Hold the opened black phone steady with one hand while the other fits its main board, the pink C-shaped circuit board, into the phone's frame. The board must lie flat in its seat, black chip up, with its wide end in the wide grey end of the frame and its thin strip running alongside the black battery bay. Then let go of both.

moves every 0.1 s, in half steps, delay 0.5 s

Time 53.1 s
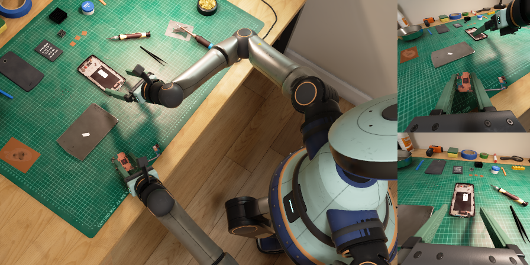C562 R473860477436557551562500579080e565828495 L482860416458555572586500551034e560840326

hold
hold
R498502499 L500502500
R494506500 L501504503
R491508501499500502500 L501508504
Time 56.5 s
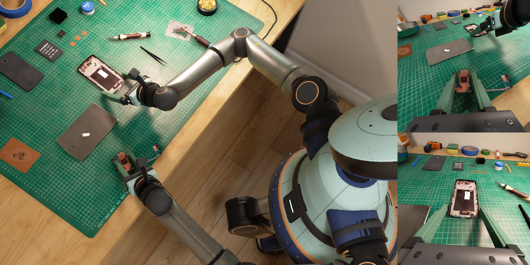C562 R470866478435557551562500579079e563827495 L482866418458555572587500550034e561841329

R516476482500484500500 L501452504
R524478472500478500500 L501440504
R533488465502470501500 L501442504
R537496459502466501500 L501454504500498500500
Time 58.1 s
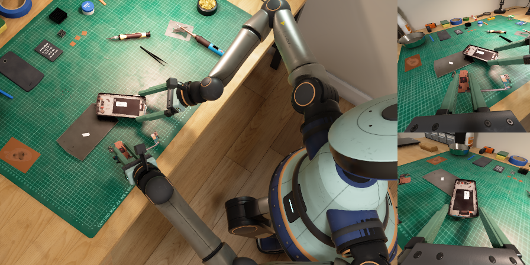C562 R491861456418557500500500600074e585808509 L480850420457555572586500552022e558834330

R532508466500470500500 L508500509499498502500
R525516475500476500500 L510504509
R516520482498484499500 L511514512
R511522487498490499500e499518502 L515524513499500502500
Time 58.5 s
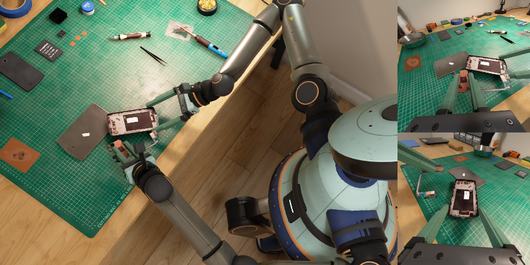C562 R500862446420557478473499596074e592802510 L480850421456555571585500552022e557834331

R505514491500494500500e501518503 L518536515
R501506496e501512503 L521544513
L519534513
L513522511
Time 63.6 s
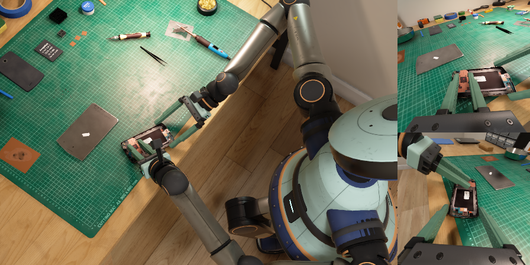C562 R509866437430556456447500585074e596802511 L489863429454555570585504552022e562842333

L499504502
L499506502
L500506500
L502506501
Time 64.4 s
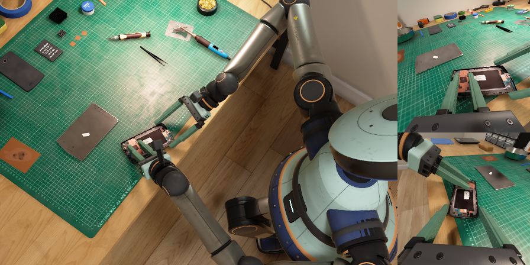C562 R509866437430556457447500585074e596802511 L489864429454554570585505552022e563843333

L501504503
L501506503
L499506502501500498500
hold
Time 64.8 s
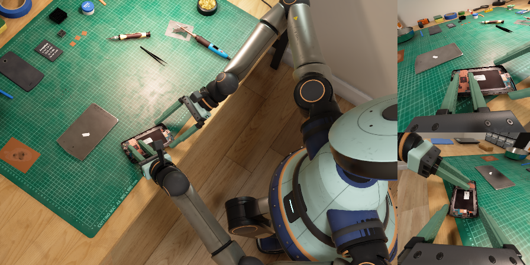C562 R509866437430556456447500585074e596802511 L490864429454554570585505552022e563843333

hold
L500504500
hold
hold
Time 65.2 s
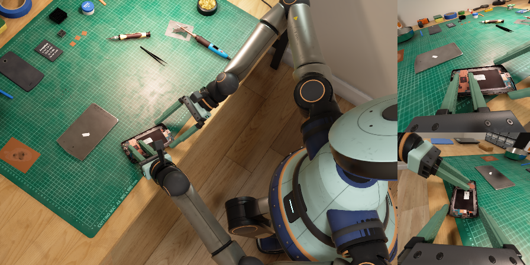C562 R509866437430556457447500585074e596802511 L490865429454554570585505553022e563844333

hold
L500504500501500498510
L500504500501500498508
hold
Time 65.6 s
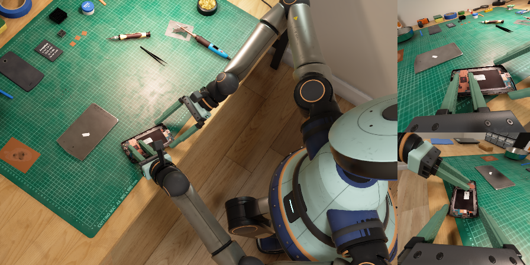C562 R509866437430556457448500585074e596802511 L490865429454554570585505553022e563844333

hold
L500496500
L500480500
L501462496
R499504502501502498500 L505452491
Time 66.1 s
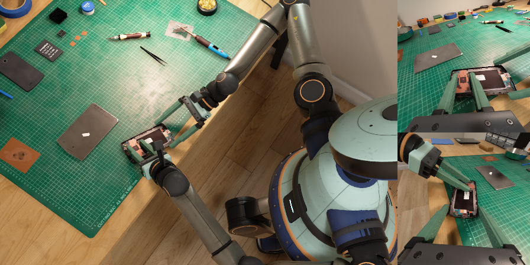C562 R509866437430556456447500585074e596802511 L490865429454554570585504552030e563844333

R499502504497502495500 L508458490e499498496
R499498504490502492500 L508470490e502504501
R492488510486508491500 L511474485500500500506e505510497
R479478518488518492500 L515468473e508516490
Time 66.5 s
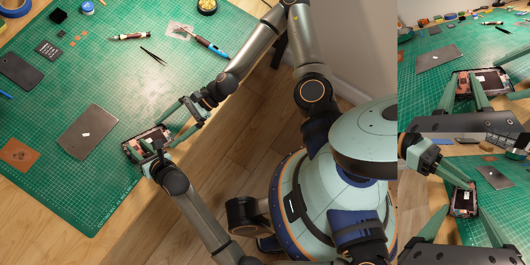C562 R509866437430556456447500585074e596802511 L490862429454554570585504553030e563843333

R468476527491526495500 L522462465500500500510e511520487
R461486535494532498500 L526462460e511520487
R458496539497536501500 L526468460500500500504e511518485
R455500540499538502500 L525472462e511518487
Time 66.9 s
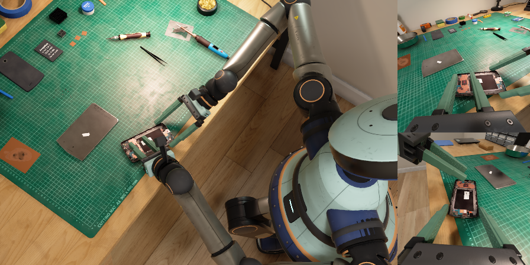C562 R509866437431556454448506585074e596802511 L491854426454555570585504553030e562843332

R458498537501534503500 L525478464e510516489
R464498532501530503500 L521480467e510512489
R467498529499528502500 L517486474e507508492
R470500528500526500500 L509492484e504504495
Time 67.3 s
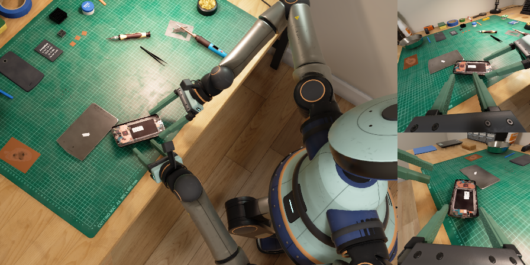C562 R502862444425557466468513594074e596802511 L496846418454554570585504553046e565847329

R470500528500526500500 L506498494e501502498
R463500534500532500500 L503498499
R458500537500536500500
R458498539500536500500
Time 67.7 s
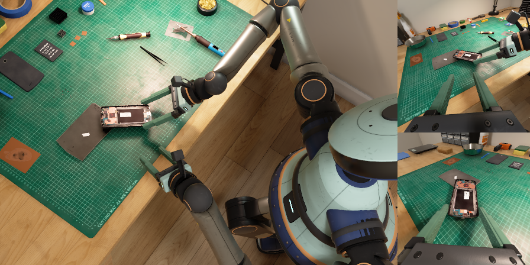C562 R493862451418556486492512599074e589805510 L501841411454554570585504553046e567850326

R460498537501536503500
R460500537501536503500
R458500537500536500500
R458500539500536500500
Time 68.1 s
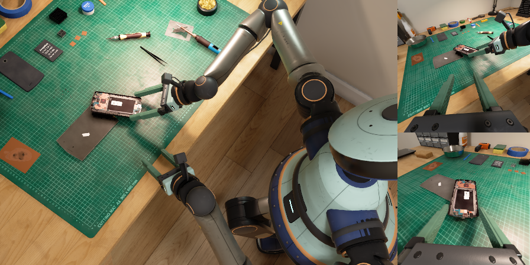C562 R485862458418556505514512598074e582808508 L503840409454554570585504553046e568851325

R463506534502532501500
R469514530504528499500
R479518518508518494500
R491516508511508491500
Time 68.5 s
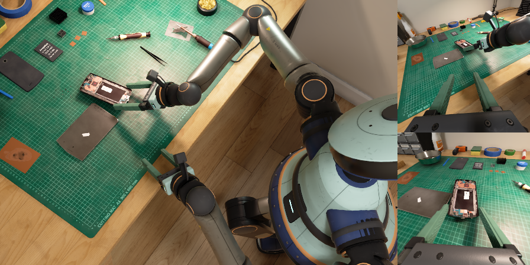C562 R476862467422556528541512591074e571811503 L502840409454554570585504553046e568851325

R497512501513502492500
R501510498509500492500e487498489
R501510498e493494496
R501510498501498498500
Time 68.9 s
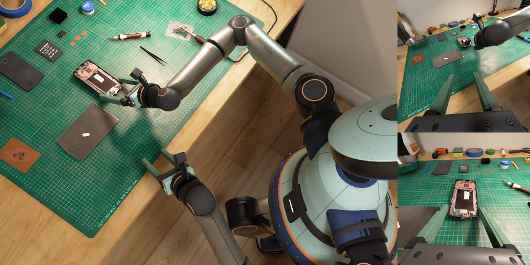C562 R468864474431556546561510579074e560814496 L502840409454554570585504553046e568851325

hold
hold
hold
hold
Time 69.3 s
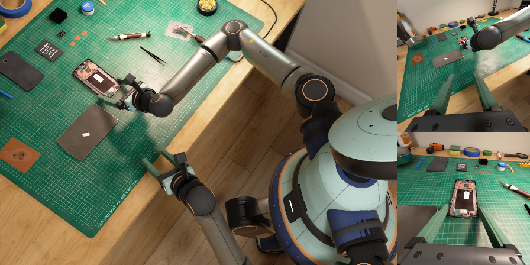C562 R467866474435556552563500578074e556816492 L503840409454554570585504553046e568851325

R500508500501500498510
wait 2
R502504501
R502494501
R503480499
R506460496
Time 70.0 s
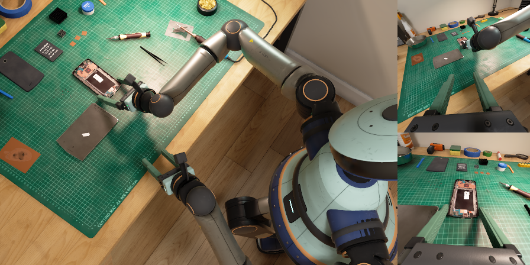C562 R467866474435555552562499578075e555815492 L503840409454554570585504553046e568851325

R512446489
R525440481
R535440471
R537450470500500500500
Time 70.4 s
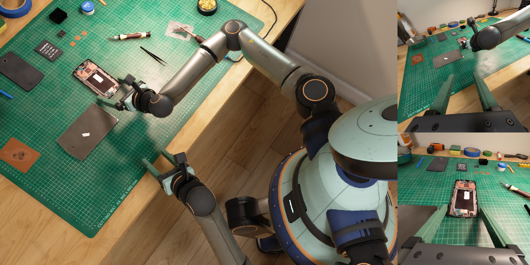C562 R467866474435556552562499578080e555815492 L502840409454554570585504553046e568851325

R537460470
R534470473
R526478479
R513490487
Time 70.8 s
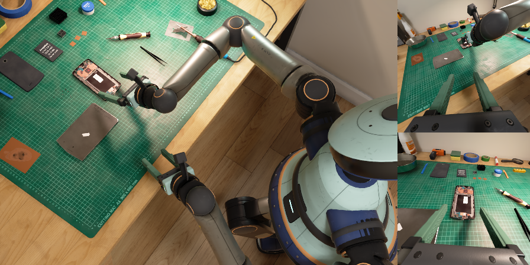C562 R470855472435556552562499578080e557812493 L502840409454554570585504553046e568851325

R504498495
hold
hold
hold
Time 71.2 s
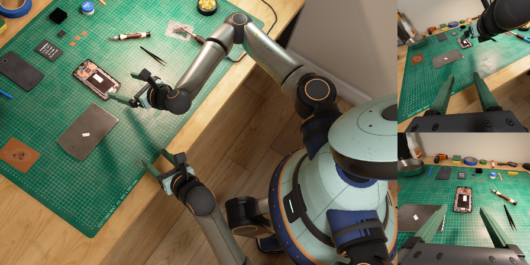C562 R478846465435556552562499578080e557810494 L503840409454554570585504553046e568851325

hold
hold
hold
hold
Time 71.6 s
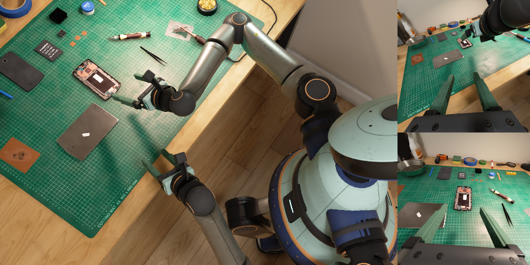C562 R480844464435556552562499578080e557809494 L503840409454554570585504553046e568851325

hold
hold
hold
hold
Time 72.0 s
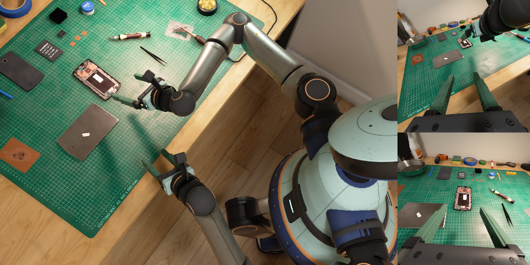C562 R480844464435556552562499578080e557809494 L503840409454554570585504553046e568851325

hold
hold
hold
hold
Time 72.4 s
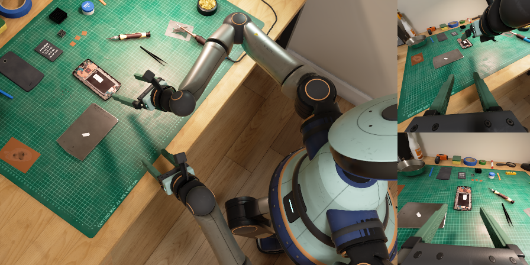C562 R480844464435556552562499578080e557809494 L503840409454554570585504553046e568851325

done
